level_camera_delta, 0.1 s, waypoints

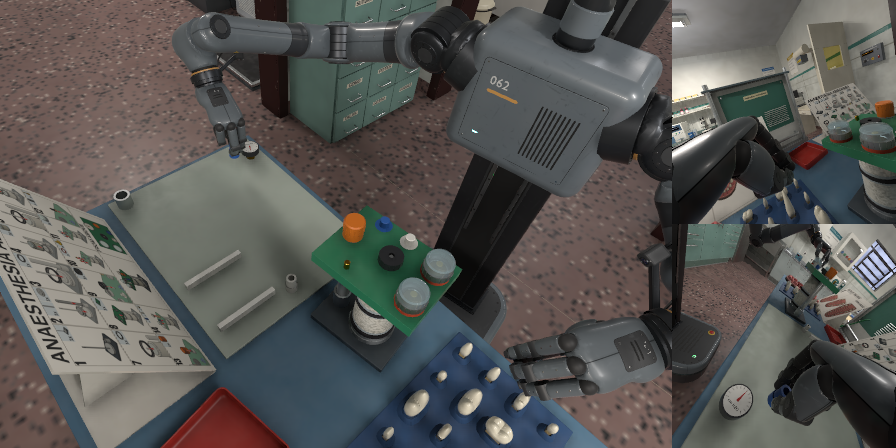R -181 645 743, 1 100 -3, 51 -3 -86, 10, tips 17 32 124, 24 57 126, 6 60 124, -14 42 56. L 260 487 202, -55 82 15, 77 44 46, 0, tips 15 -38 123, 24 -49 124, 6 -50 124, -13 -51 121. Base. Camera 723, 6 77 63, 100 -7 0

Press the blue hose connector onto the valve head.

R524483473500500500490t502511497i499492497m500496498r500499500 L500500500500500500500t500497500i500498500m500500499r499499500 B500500500
